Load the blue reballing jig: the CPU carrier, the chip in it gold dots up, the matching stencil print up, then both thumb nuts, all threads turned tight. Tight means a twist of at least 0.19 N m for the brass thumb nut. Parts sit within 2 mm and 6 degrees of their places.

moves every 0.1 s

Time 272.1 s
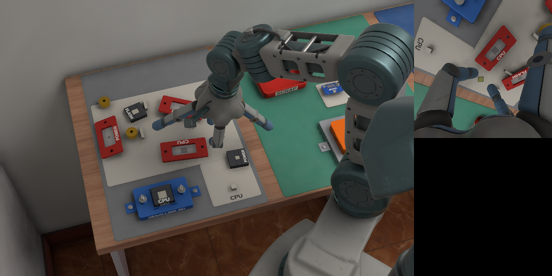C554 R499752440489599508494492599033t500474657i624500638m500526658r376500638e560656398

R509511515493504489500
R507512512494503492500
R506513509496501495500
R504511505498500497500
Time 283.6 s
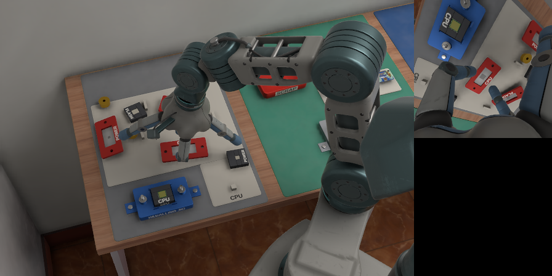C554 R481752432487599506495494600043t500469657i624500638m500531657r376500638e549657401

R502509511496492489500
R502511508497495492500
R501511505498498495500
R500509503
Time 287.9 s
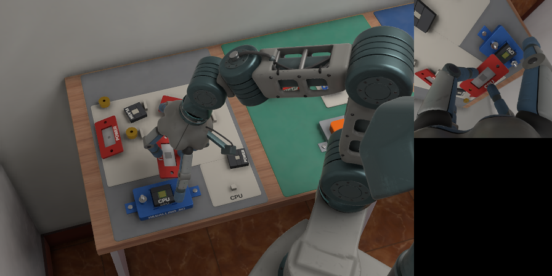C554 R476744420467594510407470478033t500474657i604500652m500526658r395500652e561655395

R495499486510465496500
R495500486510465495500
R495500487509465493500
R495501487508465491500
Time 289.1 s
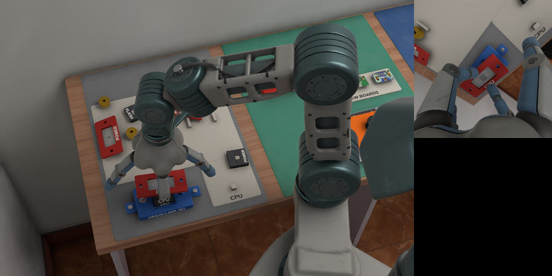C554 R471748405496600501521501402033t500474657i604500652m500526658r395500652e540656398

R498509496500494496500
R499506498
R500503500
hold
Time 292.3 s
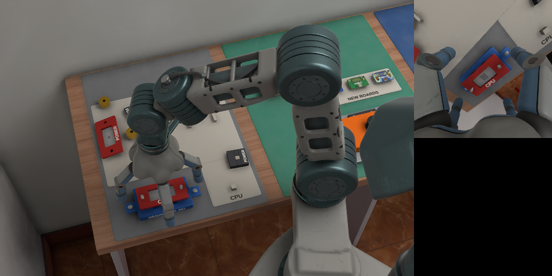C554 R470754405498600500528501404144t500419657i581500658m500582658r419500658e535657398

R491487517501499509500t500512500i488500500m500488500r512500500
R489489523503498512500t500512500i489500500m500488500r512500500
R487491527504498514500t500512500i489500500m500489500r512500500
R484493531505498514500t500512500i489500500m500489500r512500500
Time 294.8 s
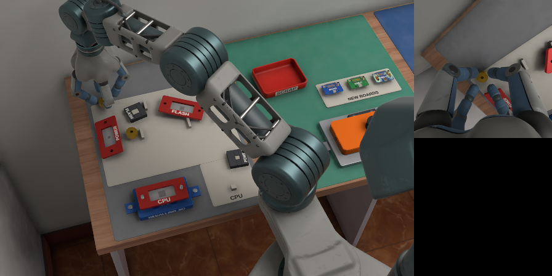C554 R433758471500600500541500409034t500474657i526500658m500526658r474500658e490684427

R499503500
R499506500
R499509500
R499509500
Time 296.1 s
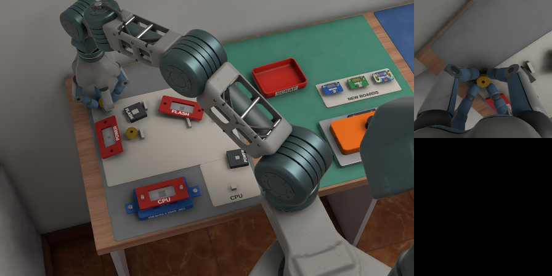C554 R432762471500600500541500409026t500477657i523500658m500523658r477500658e490687428

Rt500505500i495500500m500494500r505500500
Rt500501500i499500500m500498500r501500500
Rt500503498i494500497m500494497r505500497
Rt500506497i490500495m500489494r510500495
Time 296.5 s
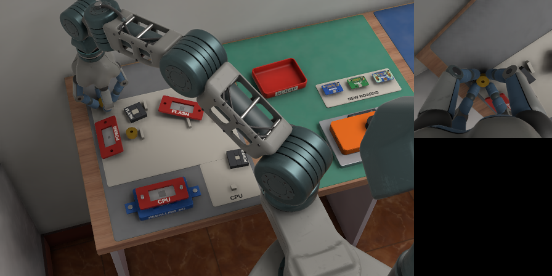C554 R432762471500600500541500409024t500479658i521500658m500521659r478500658e490687428

Rt500508496i487500494m500486493r513500494
hold
hold
R500497499i488500494r511500495
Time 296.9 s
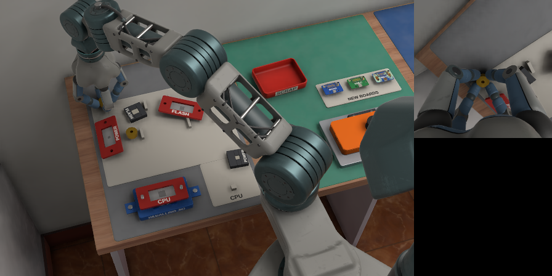C554 R432763471500600500541500409022t500479657i520500657m500520658r479500657e490687428

R501492498
R503482494501499502500
R505475488503497505500
R508473481506493508500
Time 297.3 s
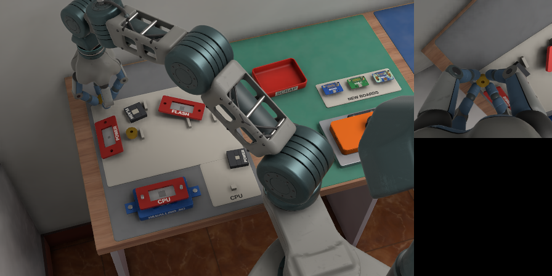C554 R433758469498600501543502410022t500479657i520500657m500520658r479500657e494681426

R511476475509489511500
R514480471510488512500
R516483467509488512500
R517487462508487510500
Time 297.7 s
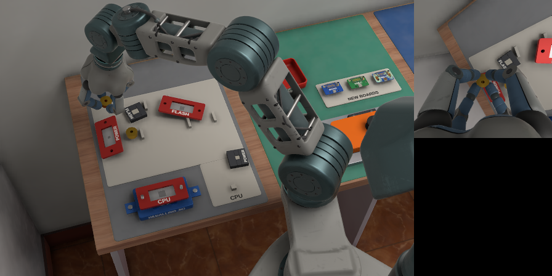C554 R438747456479597514555524420022t500479657i520500657m500520658r479500657e514666414

R519489456507486508500
R520491452504485505500
R521493451501485501500
R521496450500485497500
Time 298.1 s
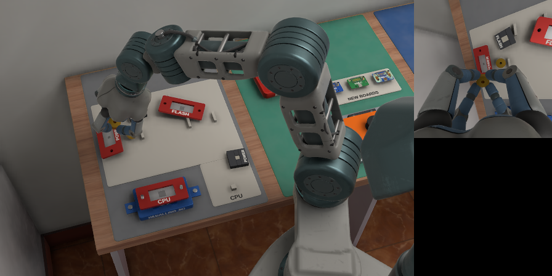C554 R445743439467593516566535434022t500479657i520500657m500520658r479500657e531658404

R520499450499485495500
R518502453498486492500
R516504458496486488500
R514506462496486485500
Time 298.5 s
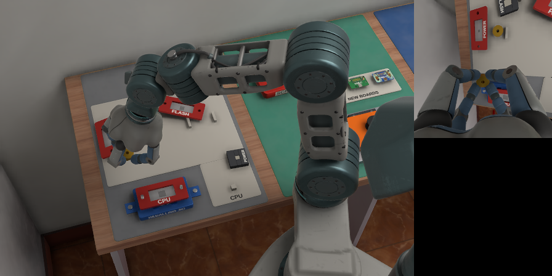C554 R454743417474596508583526451022t500479657i520500657m500520658r479500657e537656399

R512507467497487484500
R510509472497488485500
R507511477498490486500
R505513483498493490500
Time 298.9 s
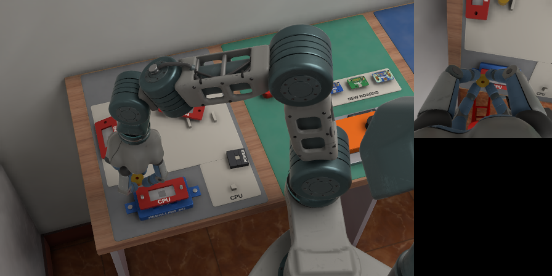C554 R459747405492600502593508465022t500479657i520500657m500520658r479500657e530657398

R504513488499497494500
R503510494499499497500
R501505498
hold
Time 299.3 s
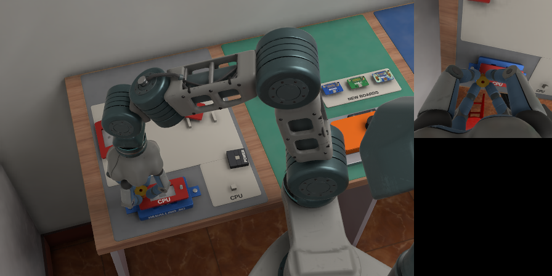C554 R461751401500600500595500469022t500479657i520500657m500520658r479500657e527658398

hold
hold
hold
R500502500500497500500
R500504500500494500500
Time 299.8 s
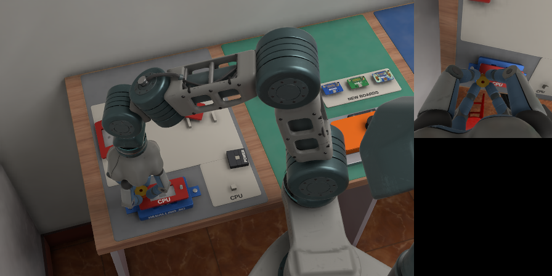C554 R461752401500600500596500471022t500479657i520500657m500520658r479500657e526658398

R500505501500493500500
R500505501500494500500
R500505500
R500503500
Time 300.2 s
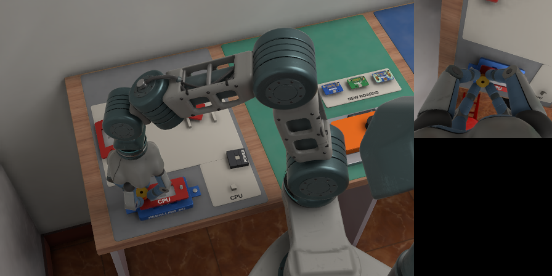C554 R461754401500600500598500478022t500479657i520500657m500520658r479500657e525658398

R500501500
hold
hold
hold
R500500500500522500500e502504501
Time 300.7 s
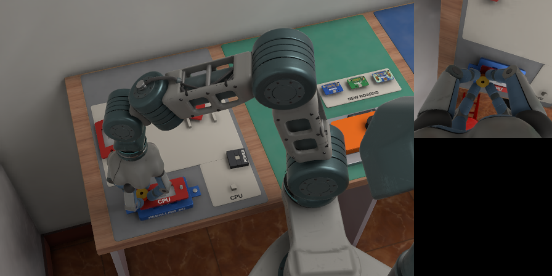C554 R461755401500600500597500475022t500479657i520500657m500520658r479500657e525658398

R500500500500544500500t500508496i488499494m500486493r513499494
R500500500500553501500i487499494r513499494
R500500500500554500500r513499494
R500499500500554500500i487499494m500485493r513499494
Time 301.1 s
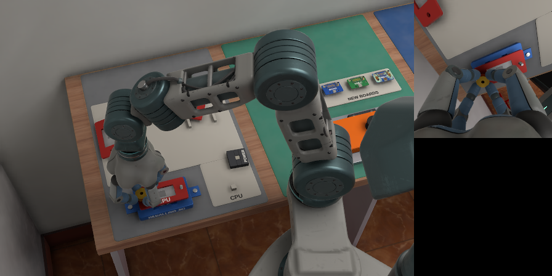C554 R461755401500600500552500415022t500480657i520500657m500520658r479500657e526659398

R500500500500554500500i487499494r513499494
R500500500500554500500
R500499501500554500500
R500499501500554500500
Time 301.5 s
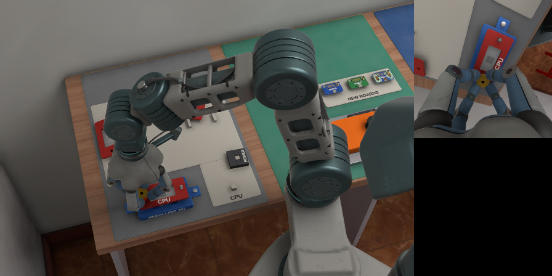C554 R461755401500600500485500401022t500480657i520500657m500520658r479500657e526658398

R500500500500554500500
R500500500500554500500
R500499501500554500500
R500499501500554500500
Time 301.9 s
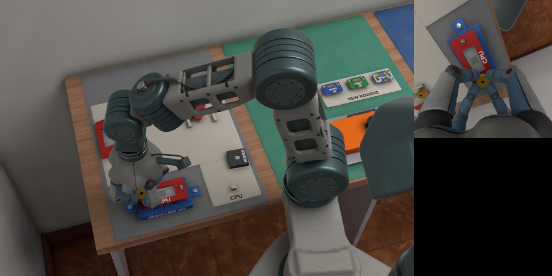C554 R460755401500600500414500450022t500480657i520500657m500520658r479500657e525658398

R500500501500554500500e501504501
R500500500500554500500
R500499500499554500500
R500500501499553500500
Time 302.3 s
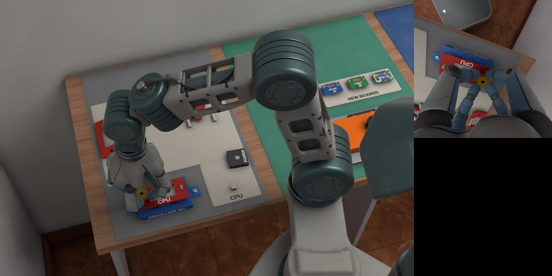C554 R460755401500600500404500526022t500479657i520500657m500520658r480500657e525659398

R500500500500553500500
R500500500500554500500
R500500500500554500500
R500499500500554500500
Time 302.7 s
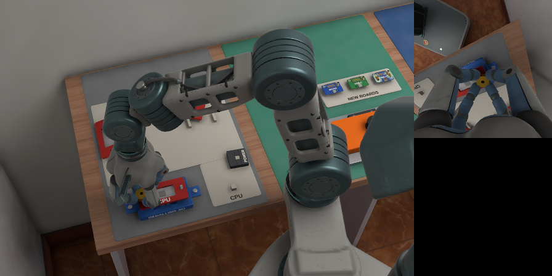C554 R460755401500600500451500587022t500479657i520500657m500520658r480500657e525658398

R500499500500554500500
R500500500500554500500
R500500500500554500500
R500499500500554500500
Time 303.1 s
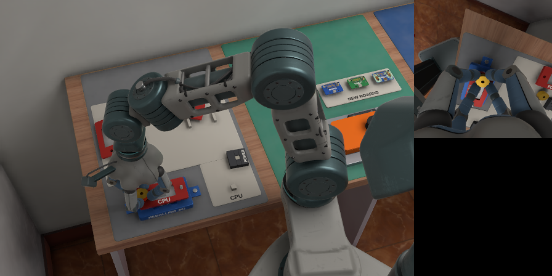C554 R460755401500600500528500596022t500479657i520500657m500520658r480500657e525658398

R500499500500553501500
R500500500500553501500
R500500500500554500500e501501500
R500499500500554500500
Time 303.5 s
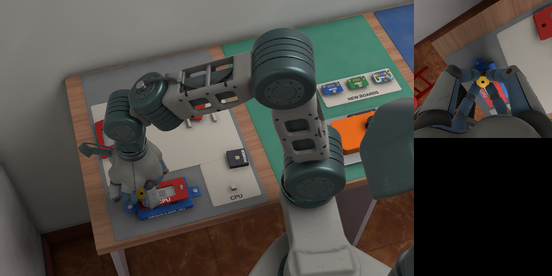C554 R461755401500600500588500548022t500479657i520500657m500520658r480500657e525658398

R500499500500550500500
R500500500500532500500
R500500500500512500500
hold
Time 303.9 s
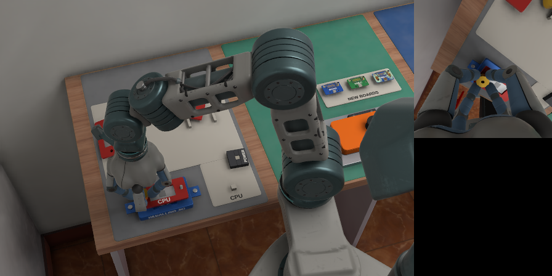C554 R461755401500600500599500511022t500479657i520500657m500520658r480500657e525658398

R500499500500500500500
Rt500508497i487499494m500485492r513499494
Ri487499494r513499494
R500500500t500504498i493499497m500492496r507499497
Rt500500499i499500500m500500501r499500500
Rt500498500i502500500m500502500r498500500
R500500500500499500500t500497500i503500500m500503500r497500500
R500500500500487500500
R500500500500467500500t500499500
